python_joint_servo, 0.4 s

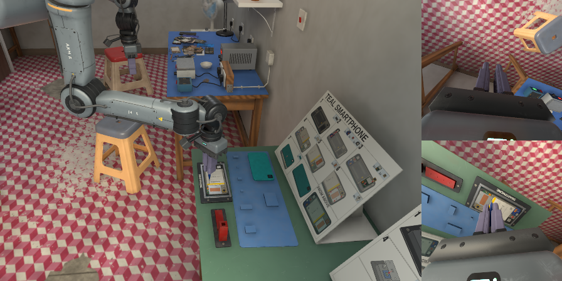R joints -4 -11 66 103 -38 -91 -18, 212 -505 93, 0 0 -100, 18 98 0, 7. L joints 74 18 -102 85 -72 -13 118, 455 71 191, -1 0 -100, 62 79 -1, 15. Torso joints 644. Base. Camera -405 -906 721, 68 44 -58, 56 -83 3
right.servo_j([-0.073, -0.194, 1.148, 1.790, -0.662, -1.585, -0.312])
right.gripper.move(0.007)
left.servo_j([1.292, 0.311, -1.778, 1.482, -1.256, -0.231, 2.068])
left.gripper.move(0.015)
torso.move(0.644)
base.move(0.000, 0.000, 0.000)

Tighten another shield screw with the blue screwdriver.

right.servo_j([-0.038, -0.142, 1.215, 1.722, -1.035, -1.584, -0.634])
right.gripper.move(0.000)
left.servo_j([1.292, 0.311, -1.778, 1.481, -1.255, -0.232, 2.067])
